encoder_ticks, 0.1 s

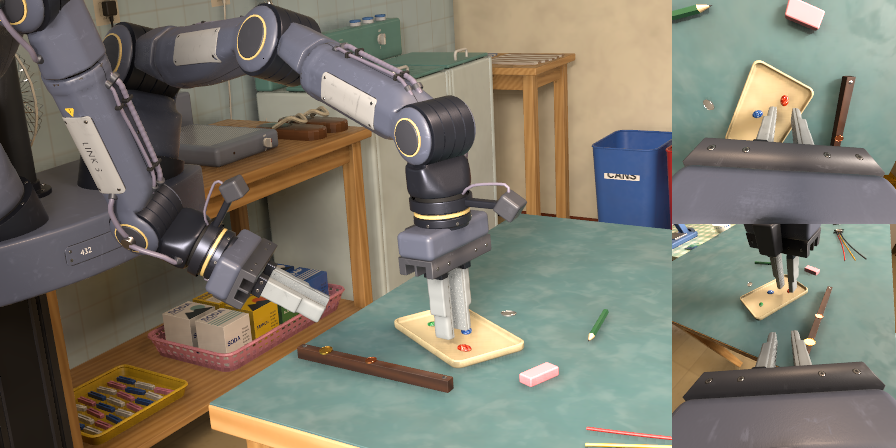R joints -1 61 4 121 -4 -55 153, 524 -59 834, 79 33 -51, 38 -92 0, 20. L joints -16 89 2 22 -22 73 12, 676 -8 813, 5 -1 -100, -19 -98 0, 21. Torso joints 528. Camera 1136 -944 1254, -52 80 -29, 85 52 -8
2037,2737,2089,3426,1998,1424,3788,20,1862,3064,2067,2298,1795,2876,2187,21,528

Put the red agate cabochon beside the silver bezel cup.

2037,2737,2089,3426,1998,1424,3788,20,1862,3065,2066,2302,1795,2872,2188,21,528
